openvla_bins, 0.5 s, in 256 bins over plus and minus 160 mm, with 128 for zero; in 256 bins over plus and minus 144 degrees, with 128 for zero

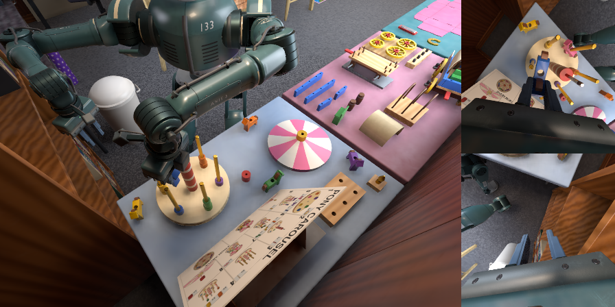R -427 -52 738, 4 55 83, -34 79 -51, 35. L -143 50 568, -11 50 86, 36 -78 50, 22. Base. Camera 750, -3 -56 -83

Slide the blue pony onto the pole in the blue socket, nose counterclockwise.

128 128 128 128 128 128 80 124 150 136 127 128 128 1 128 128 128
